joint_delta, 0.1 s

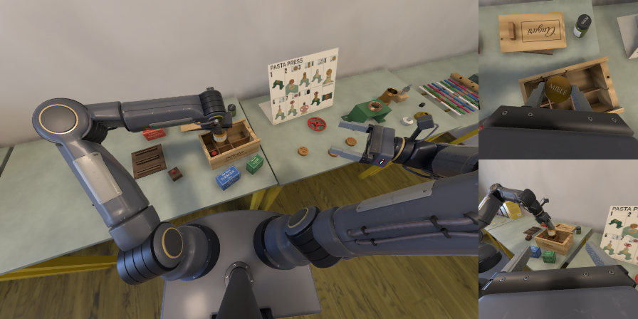R joints 48 -2 -15 115 54 98 49, 311 -332 274, 57 80 -21, 80 -59 -6, 110. L joints 14 50 66 104 95 -76 80, 498 38 137, 44 1 -90, 2 -100 0, 52. Torso joints 493. Base. Camera 39 -7 650, 50 -5 -86, -9 -100 0

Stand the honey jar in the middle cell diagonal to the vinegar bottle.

L500514481513478517518494 B500500500
